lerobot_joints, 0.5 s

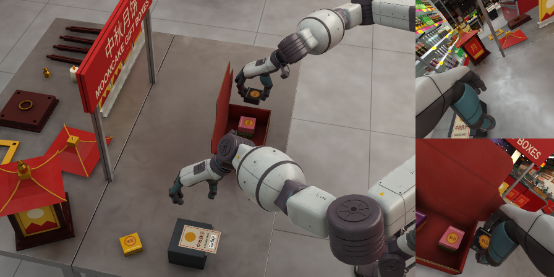R joints 69 52 -61 120 32 -82 67, 671 -195 926, 1 0 -100, 99 -12 1, 53, tips 22 21 153, 30 94 155, 6 95 154. L joints 111 54 -109 103 47 -60 81, 775 301 927, 0 0 -100, -96 -28 0, 75, tips 21 -10 153, 30 -106 155, 6 -106 155. Torso joints 498. Base. Camera 538 1250 2246, 14 -66 -74, -98 -21 0
{"right_j1.pos": 69.2, "right_j2.pos": 51.8, "right_j3.pos": -61.1, "right_j4.pos": 119.7, "right_j5.pos": 32.0, "right_j6.pos": -81.9, "right_j7.pos": 67.2, "right_grip.pos": 45, "right_thumb_x.pos": 22.1, "right_thumb_y.pos": 20.9, "right_thumb_z.pos": 153.0, "right_index_x.pos": 30.1, "right_index_y.pos": 94.4, "right_index_z.pos": 154.7, "right_middle_x.pos": 5.6, "right_middle_y.pos": 94.9, "right_middle_z.pos": 154.3, "left_j1.pos": 110.6, "left_j2.pos": 54.3, "left_j3.pos": -109.3, "left_j4.pos": 102.6, "left_j5.pos": 46.8, "left_j6.pos": -60.5, "left_j7.pos": 81.5, "left_grip.pos": 63, "left_thumb_x.pos": 21.5, "left_thumb_y.pos": -10.4, "left_thumb_z.pos": 153.4, "left_index_x.pos": 30.0, "left_index_y.pos": -105.5, "left_index_z.pos": 154.8, "left_middle_x.pos": 5.8, "left_middle_y.pos": -105.8, "left_middle_z.pos": 154.5, "t1.pos": 497.9, "forward.pos": 0.0, "left.pos": 0.0, "turn_left.pos": 0.0}

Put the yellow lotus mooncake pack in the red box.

{"right_j1.pos": 72.2, "right_j2.pos": 39.1, "right_j3.pos": -64.9, "right_j4.pos": 117.7, "right_j5.pos": 28.9, "right_j6.pos": -88.3, "right_j7.pos": 67.9, "right_grip.pos": 32, "right_thumb_x.pos": 22.2, "right_thumb_y.pos": 29.4, "right_thumb_z.pos": 151.9, "right_index_x.pos": 30.0, "right_index_y.pos": 88.5, "right_index_z.pos": 154.1, "right_middle_x.pos": 5.7, "right_middle_y.pos": 93.1, "right_middle_z.pos": 153.7, "left_j1.pos": 109.9, "left_j2.pos": 49.8, "left_j3.pos": -108.5, "left_j4.pos": 83.4, "left_j5.pos": 53.7, "left_j6.pos": -55.4, "left_j7.pos": 74.6, "left_grip.pos": 63, "left_thumb_x.pos": 20.8, "left_thumb_y.pos": -10.6, "left_thumb_z.pos": 153.4, "left_index_x.pos": 30.0, "left_index_y.pos": -105.7, "left_index_z.pos": 154.8, "left_middle_x.pos": 5.8, "left_middle_y.pos": -106.0, "left_middle_z.pos": 154.6, "t1.pos": 498.1, "forward.pos": 0.2, "left.pos": 0.1, "turn_left.pos": 0.0}
